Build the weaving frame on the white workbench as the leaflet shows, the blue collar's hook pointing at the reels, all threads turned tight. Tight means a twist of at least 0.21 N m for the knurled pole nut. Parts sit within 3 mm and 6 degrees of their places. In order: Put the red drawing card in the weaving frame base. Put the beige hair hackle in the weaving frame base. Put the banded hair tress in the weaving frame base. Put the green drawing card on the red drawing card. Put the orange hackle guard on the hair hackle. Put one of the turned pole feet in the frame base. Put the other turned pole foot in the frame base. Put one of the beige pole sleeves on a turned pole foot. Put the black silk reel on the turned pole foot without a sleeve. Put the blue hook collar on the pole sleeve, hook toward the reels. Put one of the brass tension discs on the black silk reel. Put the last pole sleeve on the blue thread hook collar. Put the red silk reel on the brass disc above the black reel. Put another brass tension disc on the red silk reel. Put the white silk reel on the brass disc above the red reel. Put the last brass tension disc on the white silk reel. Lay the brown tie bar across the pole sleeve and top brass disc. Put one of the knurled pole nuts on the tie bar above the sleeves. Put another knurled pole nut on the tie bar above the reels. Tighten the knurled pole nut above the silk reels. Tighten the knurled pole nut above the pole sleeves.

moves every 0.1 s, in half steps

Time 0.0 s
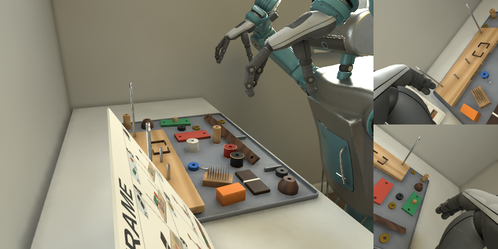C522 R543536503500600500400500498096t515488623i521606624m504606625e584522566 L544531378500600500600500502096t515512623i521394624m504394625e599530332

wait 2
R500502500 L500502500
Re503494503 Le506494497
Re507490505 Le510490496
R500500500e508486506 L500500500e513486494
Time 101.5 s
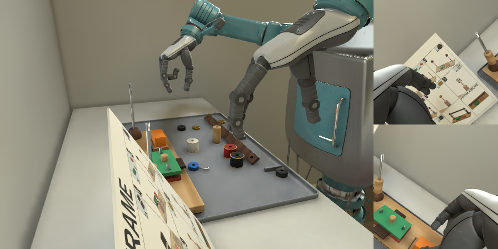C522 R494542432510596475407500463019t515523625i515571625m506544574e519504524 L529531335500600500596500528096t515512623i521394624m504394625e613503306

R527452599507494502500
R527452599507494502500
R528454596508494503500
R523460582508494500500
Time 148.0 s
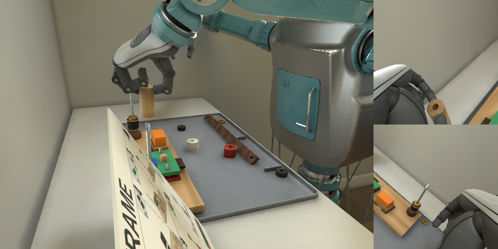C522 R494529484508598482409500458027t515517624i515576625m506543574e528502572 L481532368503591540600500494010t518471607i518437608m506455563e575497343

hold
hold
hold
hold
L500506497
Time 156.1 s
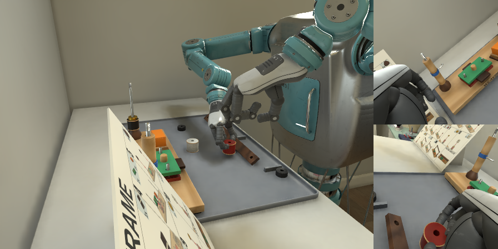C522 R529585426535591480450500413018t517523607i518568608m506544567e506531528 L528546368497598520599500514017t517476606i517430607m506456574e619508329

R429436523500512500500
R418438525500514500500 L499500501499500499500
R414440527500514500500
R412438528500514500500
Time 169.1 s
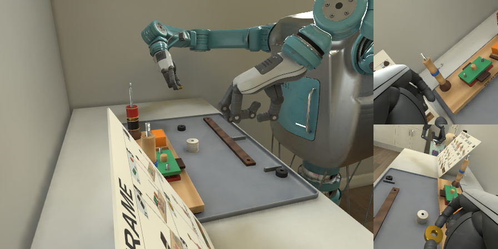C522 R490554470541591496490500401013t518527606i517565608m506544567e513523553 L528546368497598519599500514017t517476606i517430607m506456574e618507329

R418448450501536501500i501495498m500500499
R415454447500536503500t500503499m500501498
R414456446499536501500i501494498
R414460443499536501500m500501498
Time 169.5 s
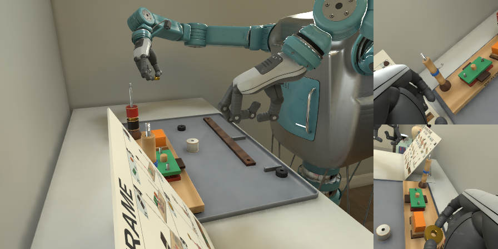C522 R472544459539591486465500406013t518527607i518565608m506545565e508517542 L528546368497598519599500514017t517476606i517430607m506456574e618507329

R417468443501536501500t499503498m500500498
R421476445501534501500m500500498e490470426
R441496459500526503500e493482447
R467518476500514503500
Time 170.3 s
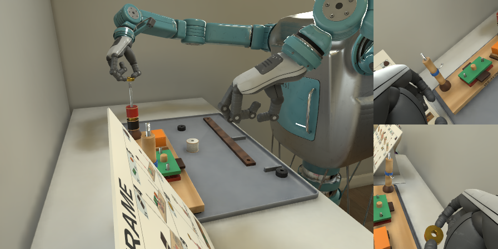C522 R457543448534592478445500416013t517527607i517565608m506545564e505513526 L528546368497598519599500514017t517476606i517430607m506456574e618507329

Rt500500499m500499504
R500502500
R500506500
R499510501500500497500
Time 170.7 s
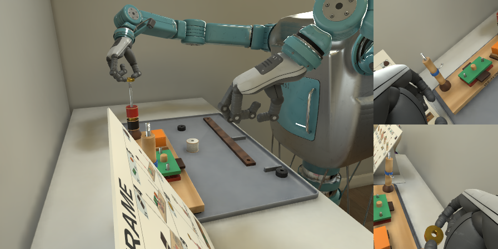C522 R457544448534592478445500416013t517526606i518565608m506544567e505513526 L528546368497598519599500514017t517476606i517430607m506456574e618507329

R499512501
R499512499
R499512499
R500508500
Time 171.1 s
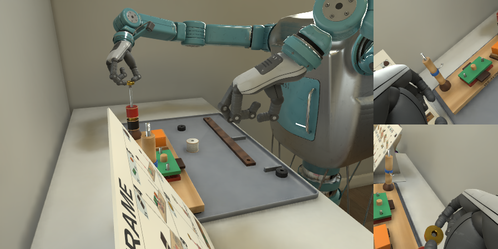C522 R457546448535591478445501416013t517526606i518565608m506544567e505515525 L528546368497598519599500514017t517476606i517430607m506456574e618507329

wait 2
R500500500
hold
R500504500
R500516500
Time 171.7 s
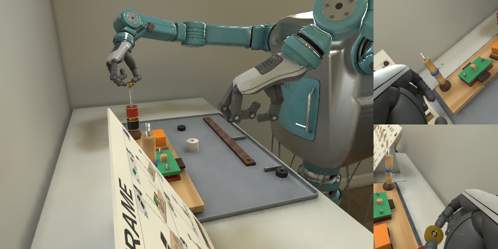C522 R457547448535591478445501416013t517526606i518565608m506544567e505515525 L528546368497598519599500514017t517476606i517430607m506456574e618507329

R500530500
R500546500
R500556500
R500558500
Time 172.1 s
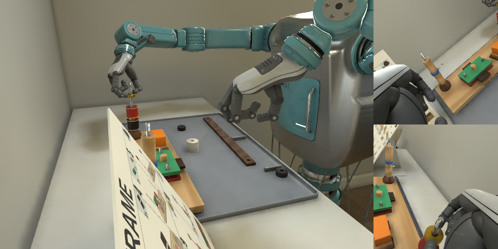C522 R457557448535591478445501416013t517526606i518565608m506544567e505520526 L528546368497598519599500514017t517476606i517430607m506456574e618507329

R500548500
R500534500
R500520500
R500510500
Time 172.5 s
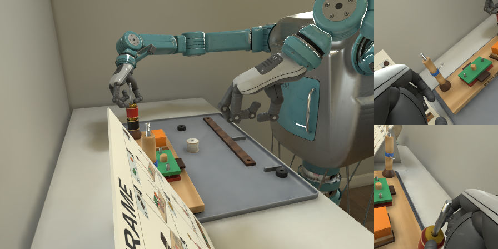C522 R457563448535591478445501416013t517526606i518565608m506544567e506524526 L528546368497598519599500514017t517476606i517430607m506456574e618507329

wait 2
Ri500498500
Ri500499500
Rt500499500i500501500
Rt500498500i500502500
Rt500497500i500502499
Rt500497501i500503500
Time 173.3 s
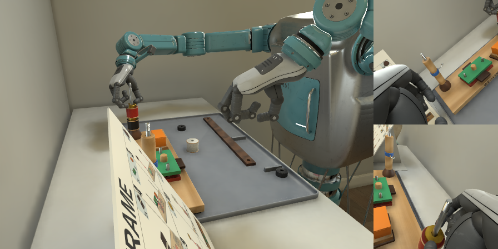C522 R457563448535591478445501416015t517525606i517566608m506544567e506524527 L528546368497598519599500514017t517476606i517430607m506456574e618507329

Rt499493500i499509499m500500502
Rt498492501i498511500m500500504
Rt499494500m500500505
Ri499504500m500500505
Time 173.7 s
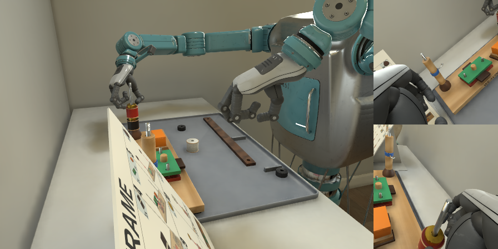C522 R457563448535591478445501416027t516517607i516575607m506544570e506524527 L528546368497598519599500514017t517476606i517430607m506456574e618507329

hold
hold
R494498503
R479492513
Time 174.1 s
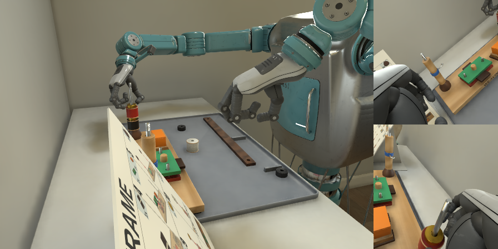C522 R457563448535591478445501416030t516516607i516578607m506544574e506524526 L528546368497598519599500514017t517476606i517430607m506456574e618507329

R472476517
R478444512500496500500e497462476
R500420497500492500500
R534414481500490500500
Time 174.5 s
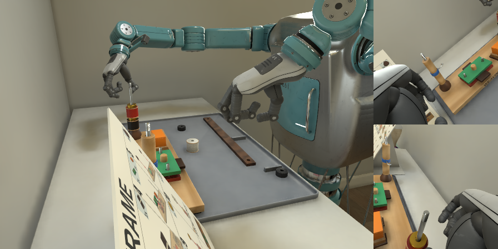C522 R453553450535591479448501415030t516516607i516578607m506544574e505518522 L528546368497598519599500514017t517476606i517430607m506456574e618507329

R564434469500490500500
R587466465500490500500
R600502464500490500500e505502544
R604530469500490500500e505512541
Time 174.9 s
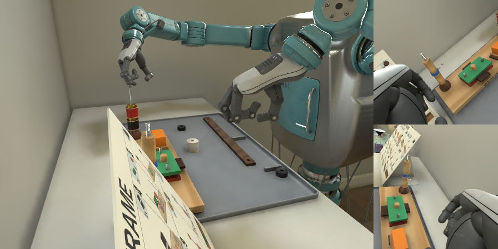C522 R470545443536591482454501411030t516516607i516578607m506544574e506515529 L528546368497598519599500514017t517476606i517430607m506456574e618507329

R599548473500490500500e505520536
R590564478499488499500e506528527
R582578483499488499500
R574584487499490499500
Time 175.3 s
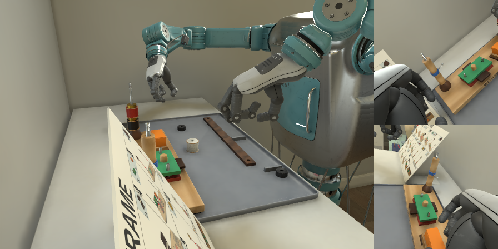C522 R488557439537591484461500408030t516516607i516578607m506544574e507520535 L528546368497598519599500514017t517476606i517430607m506456574e618507329

R570590488500492500500
R564588488500492500500
R554580491500492500500e504534502
R534564496e503526500
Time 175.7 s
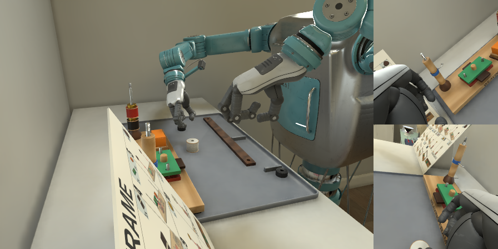C522 R502575437538591487466500406030t516516607i516578607m506544574e508529536 L528546368497598519599500514017t517476606i517430607m506456574e618507329

R517544498e501518499
R504522499500498500500
hold
hold
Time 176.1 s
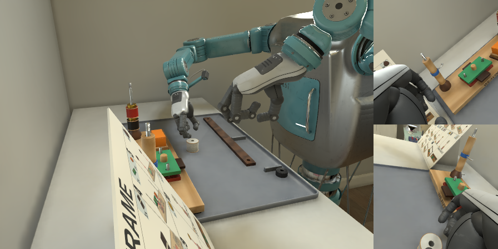C522 R504581436538591487468500405030t516516607i516578607m506544574e508531536 L528546368497598519599500514017t517476606i517430607m506456574e618507329

R500518500
R500536500
R499544501
R499536501
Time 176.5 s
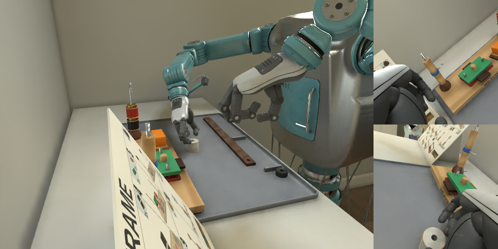C522 R504586436539591487468500405030t516516607i516578607m506544574e508534535 L528546368497598519599500514017t517476606i517430607m506456574e618507329

R500522500
hold
hold
Rt500502500i500497500m500500501
Rt500505499i500495500
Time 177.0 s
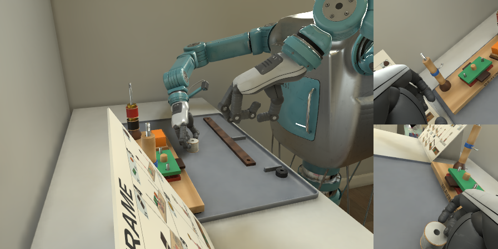C522 R504590436538591487468500405029t516516607i516577607m506544574e509536535 L528546368497598519599500514017t517476606i517430607m506456574e618507329

hold
Rt501505500i501495500
Ri501495500
Ri500495500
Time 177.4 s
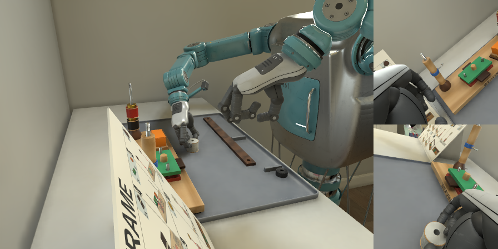C522 R504590436538591487468500405021t517522606i517571608m506543574e509536535 L528546368497598519599500514017t517476606i517430607m506456574e618507329

Ri499500500
Rt499498500i500499500
Rt500501499i501497499m500500499
Rt500504498i501493497m500500497
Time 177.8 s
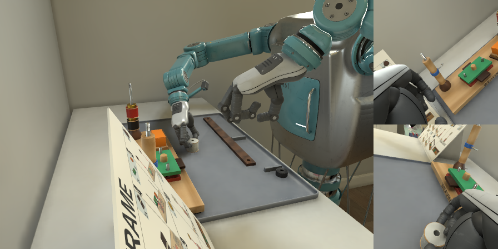C522 R504590436538591487468500405020t517522606i517569608m506543573e509536535 L528546368497598519599500514017t517476606i517430607m506456574e618507329

R500498500t500505498i501493497
R499480501t500506499i501493498m500500497
R493458504500502500500t500503499i501496499m500500497
R477434513500508500500t500502500i500496500m500500497
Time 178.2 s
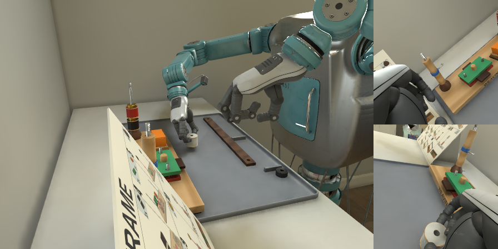C522 R503584437538591487466500406018t517523606i517569608m506544569e508534536 L528546368497598519599500514017t517476606i517430607m506456574e618507329

R463420522500514500500t500502499m500500497e499454525
R450410529500518500500m500500497e500448527
R445410531500518500500i501496498m500500497e503452527
R439410531500518500500e503456521
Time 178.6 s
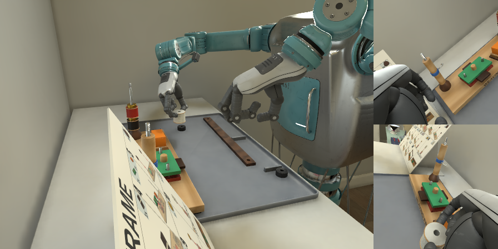C522 R492566443536591482455500411018t517523607i517569608m506544566e508524541 L528546368497598519599500514017t517476606i517430607m506456574e618507329

R433412528500520500500e501458510
R428416522500520500500e499462499
R426420516500520500500e498464491
R422424511500518500500e495464480
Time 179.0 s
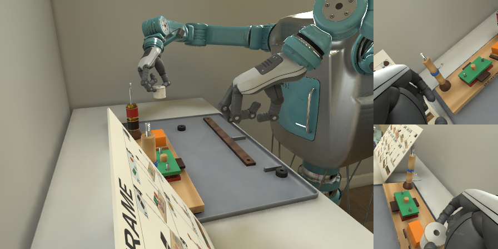C522 R477549447534591477443500418018t517523607i517569608m506544565e508516542 L528546368497598519599500514017t517476606i517430607m506456574e618507329

R416428508500518500500
R415434504500518500500
R421446502500518500500i501495499m500501500
R442476498501514501500
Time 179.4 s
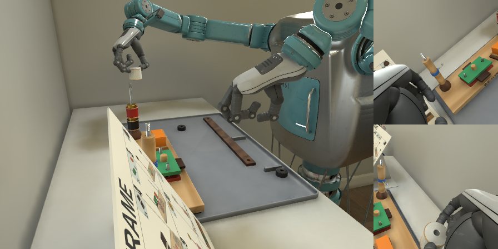C522 R460536447531591473433501426018t517523607i517569608m506544565e507510533 L528546368497598519599500514017t517476606i517430607m506456574e618507329

R466506498t500502499i501494498m500501499
R484514501i500495498
R496508501499502501500t500501499
hold
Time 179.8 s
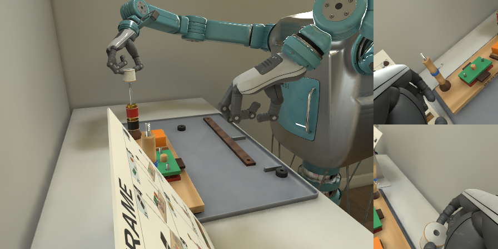C522 R458538447530591472431500427019t517523607i517569608m506545564e506510531 L528546368497598519599500514017t517476606i517430607m506456574e618507329

hold
Rm500500501
R500502500
R500506500500500503500
R500510500
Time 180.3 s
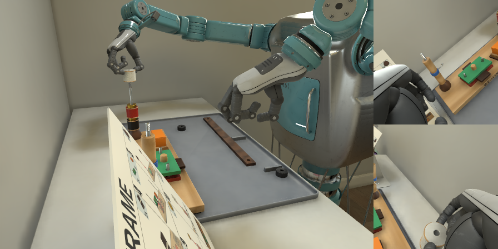C522 R458538447529592472431499427019t517523607i517568608m506545565e506511532 L528546368497598519599500514017t517476606i517430607m506456574e618507329

R499512501501500501500
R500512500
R500510500
hold
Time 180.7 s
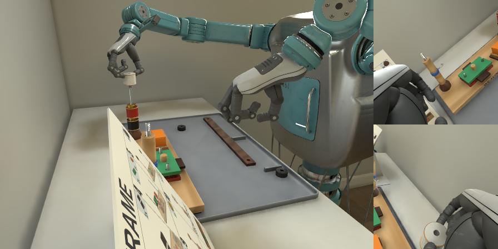C522 R458541447528592473431499427019t517523607i517568608m506545565e506512532 L528546368497598519599500514017t517476606i517430607m506456574e618507329

hold
R500500500
hold
R500502500
R500510500
R500520500
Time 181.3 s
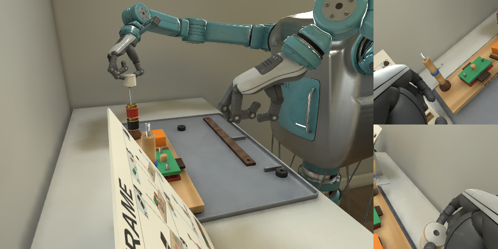C522 R457542447528592472431499427019t517523607i517568608m506545565e506512532 L528546368497598519599500514017t517476606i517430607m506456574e618507329

R500534500
R500546500e501516507
R500550500
R500548500
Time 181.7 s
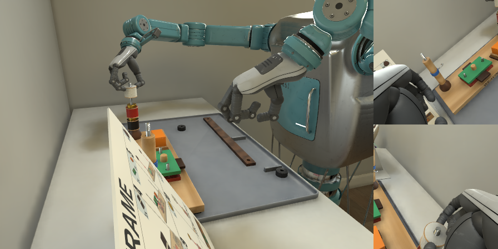C522 R457550447528592472431499427019t517523607i517568608m506545565e506516533 L528546368497598519599500514017t517476606i517430607m506456574e618507329

R500538500
R500526500
R500512500
hold
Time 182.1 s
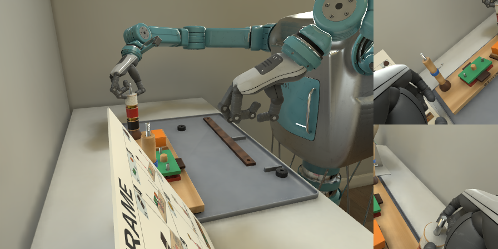C522 R457556447528592472431499427019t517523607i517568608m506545565e506519533 L528546368497598519599500514017t517476606i517430607m506456574e618507329

hold
R500498500t499501499i501496499
Ri500498500
R500498500t500499500i500501500
hold
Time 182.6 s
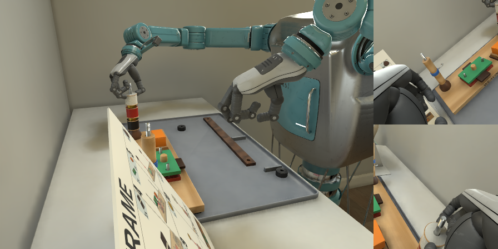C522 R457556447528592472431499427019t517523606i517569608m506545565e506519533 L528546368497598519599500514017t517476606i517430607m506456574e618507329

Rt500498500i500502499
R497498503t500497500i500502500
R487496512t499495500i499505500
R475498523500500503500t498490506i498510504m500499504
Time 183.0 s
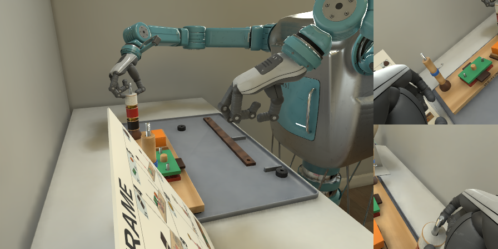C522 R456555448528592472431499427024t517519607i517572608m506545565e506519533 L528546368497598519599500514017t517476606i517430607m506456574e618507329

R464510529501502510500t498488512i498515512m500500506
R459524529505504520500t499487516i499513516m500500506
R459542521508508527500t501491512m500500505
R465556512510510532500t503495507i501502506
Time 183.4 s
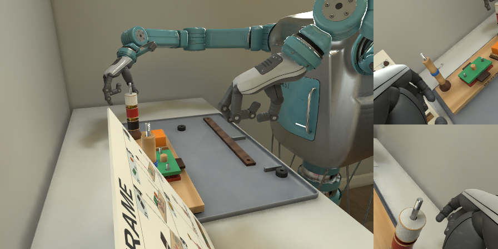C522 R448560454516595475430493429047t515505622i515589624m506544572e507521535 L528546368497598519599500514017t517476606i517430607m506456574e618507329

R470562508510512534500t501499502i500502502m500499502e503510516
R470562508510512534500t499500501e502508511
R471560507508512533500i500501500m500500501
R477560504508512530500
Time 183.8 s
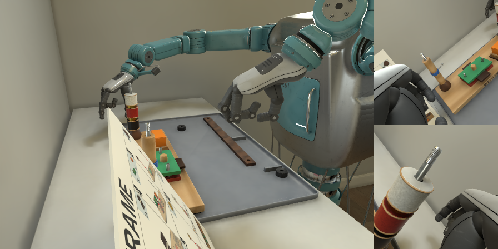C522 R441573456491598481427480435049t516503625i515591626m506543574e507523537 L528546368497598519599500514017t517476606i517430607m506456574e618507329

R484552503505508520500
R492540500504504510500
R496524501
hold
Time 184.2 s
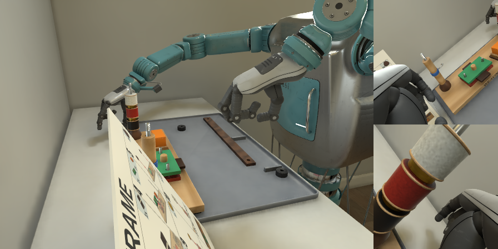C522 R438581456481597484427475437049t515503625i515590625m506544574e507527536 L528546368497598519599500514017t517476606i517430607m506456574e618507329

R499502501
hold
hold
R500512500
